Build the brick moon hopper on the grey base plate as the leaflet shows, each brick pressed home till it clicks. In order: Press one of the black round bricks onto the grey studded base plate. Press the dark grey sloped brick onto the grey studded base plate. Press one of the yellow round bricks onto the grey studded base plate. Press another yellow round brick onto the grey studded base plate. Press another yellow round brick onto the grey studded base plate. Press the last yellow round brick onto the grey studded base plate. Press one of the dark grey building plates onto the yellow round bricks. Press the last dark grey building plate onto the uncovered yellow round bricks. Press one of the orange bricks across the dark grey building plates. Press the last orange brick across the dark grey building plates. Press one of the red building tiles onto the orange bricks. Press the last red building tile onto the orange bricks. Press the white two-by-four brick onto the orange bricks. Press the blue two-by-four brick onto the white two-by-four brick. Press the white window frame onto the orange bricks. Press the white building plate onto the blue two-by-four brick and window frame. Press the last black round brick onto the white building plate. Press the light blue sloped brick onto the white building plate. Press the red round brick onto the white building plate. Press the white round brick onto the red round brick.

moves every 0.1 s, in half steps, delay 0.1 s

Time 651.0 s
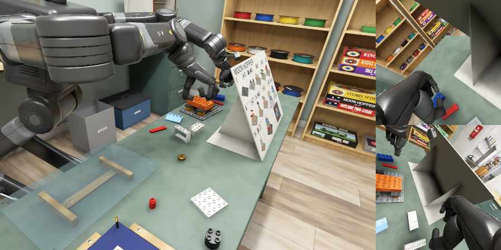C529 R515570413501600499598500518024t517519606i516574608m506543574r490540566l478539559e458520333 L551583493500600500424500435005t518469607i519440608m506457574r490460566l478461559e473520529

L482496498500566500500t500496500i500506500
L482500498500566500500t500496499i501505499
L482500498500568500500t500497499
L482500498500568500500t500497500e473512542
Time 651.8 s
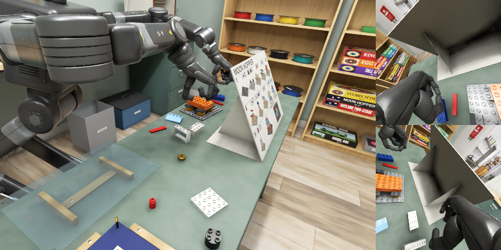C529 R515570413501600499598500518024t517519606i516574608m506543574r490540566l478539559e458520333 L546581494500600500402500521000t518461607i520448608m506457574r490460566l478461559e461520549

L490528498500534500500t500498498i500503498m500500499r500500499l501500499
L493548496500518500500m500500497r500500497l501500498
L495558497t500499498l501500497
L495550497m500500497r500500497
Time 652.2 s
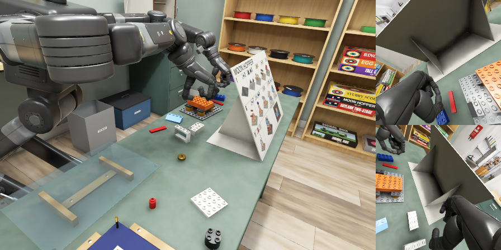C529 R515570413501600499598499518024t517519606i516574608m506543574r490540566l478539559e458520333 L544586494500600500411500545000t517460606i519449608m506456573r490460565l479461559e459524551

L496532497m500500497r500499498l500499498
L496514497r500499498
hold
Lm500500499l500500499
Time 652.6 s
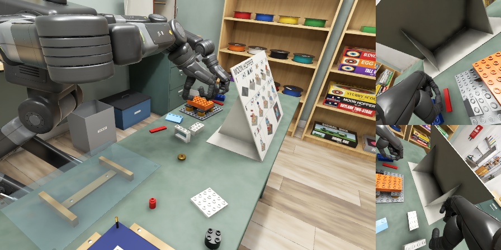C529 R515570413501600499598500518024t517519606i516574608m506543574r490540566l478539559e458520333 L544593494500600500411500545000t517460606i519449608m506456569r490459562l479460556e460528550

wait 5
L496514499
L496528499
L496540499e508518489
L496540497
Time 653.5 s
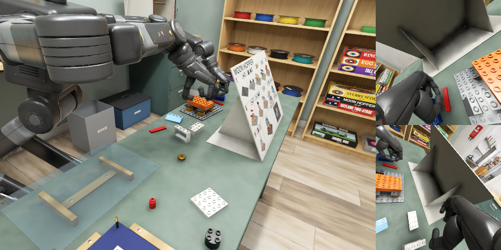C529 R515570413501600499598499518024t517519606i516574608m506543574r490540566l478539559e458520333 L544596494500600500411500545000t517460606i519449608m506456568r490459561l478460555e460529550

L495536497i500502499
L495530497t500499499
L496522497
L496518497
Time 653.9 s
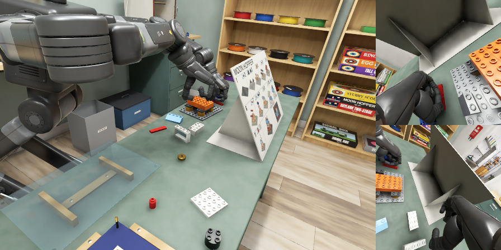C529 R515570413501600499598500518024t517519606i516574608m506543574r490540566l478539559e457520333 L544603494500600500411500545000t517461606i519449608m506456568r490459561l478460555e461532549

L502512498i501501499
L511510498t501497499i501501500
L525510497t501496499i501502500m500500498r500499498l500500499
L537510497i500502500l500499498
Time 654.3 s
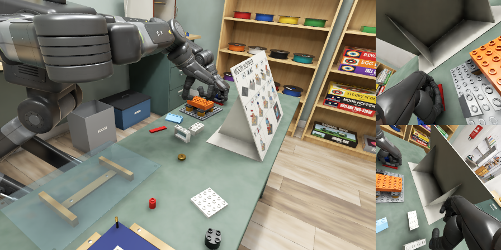C529 R515570413501600499598499518024t517519606i516574608m506543574r490540566l478539559e457520333 L546604494500600499411501545000t517461605i520450606m506456568r490459561l478460555e462533548

L533510496t500495499m500499498r500499498
L521508496i499503499m500499498r500499498
Ll500500499
L498496498t501496498
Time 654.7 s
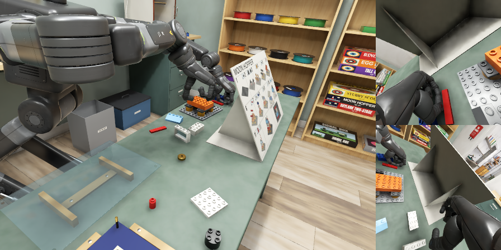C529 R515571413500600499598500518024t517519606i516574608m506543574r490540566l478539559e458520333 L553606494500600499411500545000t517460606i520450607m506456566r490458559l478459553e465535543

L496488497
L496476497i501503498
L496462497t501500499i500498499m500500502r500501501l501500501
L494458499t500507501i498489501m500502504r500502503l501501504e502484498
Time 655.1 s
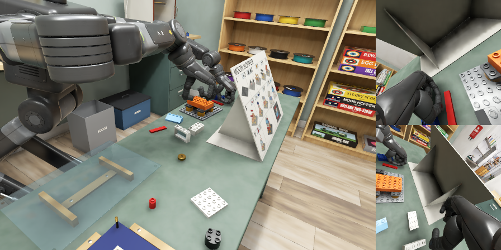C529 R515570413501600499598500518024t517519606i516574608m506543574r490540566l478539559e457520333 L553603494500600500411500545000t517460606i519450607m506455565r490457558l478459552e465534543

L494470499t500512501i498484500m500501508r500502507l500501503
Lt500512501i498486501m500500505l501502504
Lm500499504r500500504l501502503
Lm500500503r500500502
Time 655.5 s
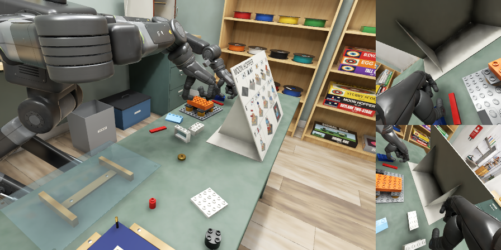C529 R515570413501600499598499518024t517519606i516574608m506543574r490540566l478539559e457520333 L553598494500600500411500545010t517471607i518435608m506457572r490460564l478460556e465530544

Ll500500502
L497496495
L497490495
L496474497500494500500
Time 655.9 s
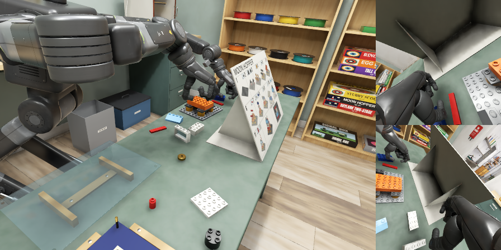C529 R515570413501600499598500518024t517519606i516574608m506543574r490540566l478539559e457520333 L553598494500600500411500545014t518474607i517432608m506457574r490460566l479462559e465530544

L495456497500486500500
L495452497500472500500
L495460497502456500500
L494478499502444500500
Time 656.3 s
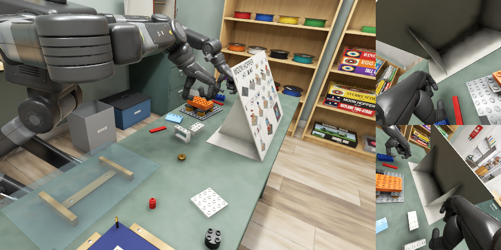C529 R515570413501600499598500518024t517519606i516574608m506543574r490540566l478539559e457520333 L553590494500600499407500536014t518474607i517432608m506457574r490460566l479461559e464526544

L495490497500438500500
L495498497500434500500e521488467
L495500497500432500500
L496500497502432500500
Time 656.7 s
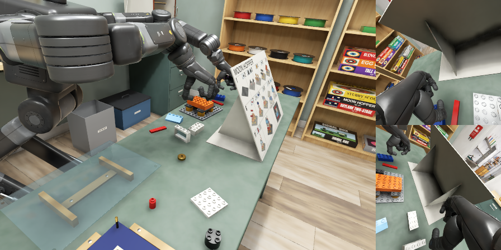C529 R515570413501600499598500517024t517519606i516574608m506543574r490540566l478539559e458520333 L553587494500600500400500496014t518474607i517432608m506457575r490460566l479461559e466522541

L495500497502432500500
L495500497500432500500e527504446
L495502497500436500500
L496502499500446500500
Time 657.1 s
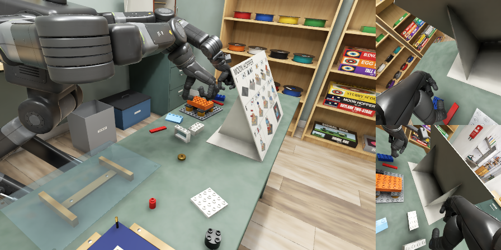C529 R515570413501600499598499518024t517519606i516574608m506543574r490540566l478539559e458520333 L552587494500600500413500450014t518474607i517432608m506457575r490460566l479461559e471520532

L496504497500458500500
L496508499500474500500
L496518499502488500500
L496520499
